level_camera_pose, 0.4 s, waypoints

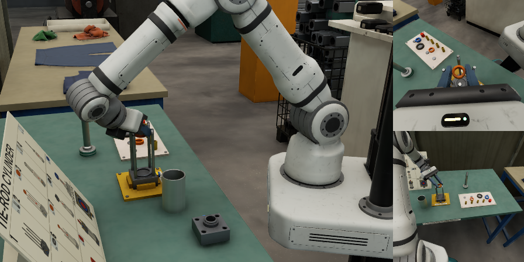R -136 416 992, 37 59 72, 89 0 -46, 31. Base. Camera 573, 0 39 92, 100 -1 0
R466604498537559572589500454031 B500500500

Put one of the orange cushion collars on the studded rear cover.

R466616498537559572589500454024
